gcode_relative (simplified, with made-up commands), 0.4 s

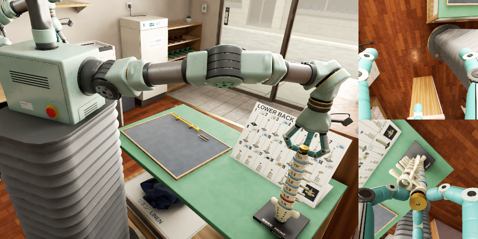R 129 -822 325, 0 0 -100, -96 29 0, 31, tips 0 -24 131, 20 11 131, -20 11 132. L 344 293 454, 0 0 -100, 0 -100 0, 142, tips 0 82 147, 71 -41 147, -71 -41 147. Base. Camera -592 -663 778, 82 28 -49, 34 -94 3

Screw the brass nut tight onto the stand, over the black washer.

T1 G91 G1 X0.3 Y-0.5 Z-0.5 A-0.1 B0.0 C32.5 S33.3
T1 M100 (thumb) 0.0 -1.1 1.2
T1 M100 (index) 0.8 0.5 1.1
T1 M100 (middle) -0.9 0.8 1.0
